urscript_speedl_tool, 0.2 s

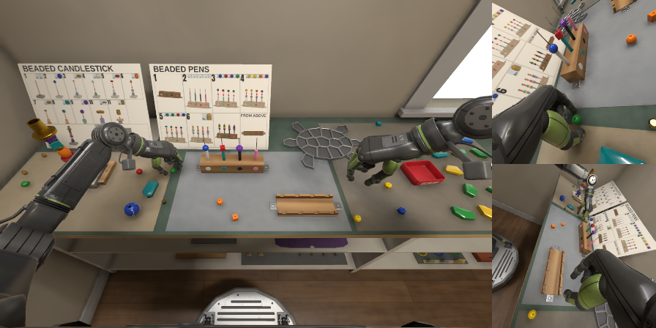R 278 394 281, -1 100 -2, -94 0 35, 12, tips 15 28 124, 15 66 126, 6 44 74, -10 40 66, -21 39 59. L -261 549 432, 0 100 0, -86 0 -50, 20, tips 15 -23 124, 15 -71 125, 6 -44 74, -10 -40 66, -21 -40 59. Base. Head 0 50. Camera 564, 0 77 64, 100 0 0

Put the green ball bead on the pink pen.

speedl(in_tool([0.000, 0.000, 0.000, 0.00, 0.00, 0.00]), a=5) # right
rq_move(223) # right
set_thumb([0.000, 0.000, 0.000]) # right
set_index([0.000, 0.000, 0.000]) # right
set_middle([0.000, 0.000, 0.000]) # right
set_ring([0.000, 0.000, 0.000]) # right
set_little([0.000, 0.000, 0.000]) # right
speedl(in_tool([0.000, 0.000, 0.000, 0.00, 0.00, 0.00]), a=5) # left
rq_move(220) # left
set_thumb([0.000, -0.011, 0.002]) # left
set_index([0.000, 0.012, 0.000]) # left
set_middle([0.000, 0.000, 0.000]) # left
set_ring([0.000, 0.000, 0.000]) # left
set_little([0.000, 0.000, 0.000]) # left
set_base([0.000, 0.000, 0.00])
set_head([0.00, 0.00])
